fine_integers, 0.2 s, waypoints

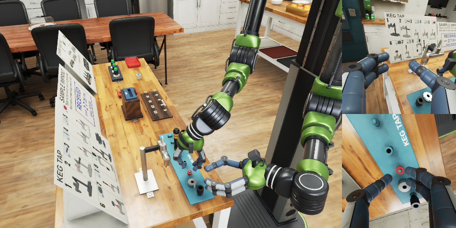R 506 148 60, 0 0 -100, -95 30 0, 23, tips 0 -21 146, 12 19 147, -12 19 147. L 515 330 205, 92 -34 -17, -34 -94 0, 36, tips 0 27 145, 12 -26 147, -12 -26 146. Base. Camera 738 747 735, -22 -79 -57, -96 28 -1
50606,14762,5989,-18622,25300,-48,2286,0,-2072,14561,1151,1909,14669,-1151,1939,14697,51485,33047,20462,22138,-3914,18546,3577,0,2675,14538,1152,-2602,14692,-1152,-2622,14644,0,0,0

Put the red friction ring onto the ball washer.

50603,14840,3303,-18563,25428,3,1711,0,-1572,14561,1151,1509,14670,-1152,1439,14697,51512,33059,20448,22139,-3913,18543,3602,0,2719,14538,1151,-2668,14629,-1151,-2601,14644,4,7,0
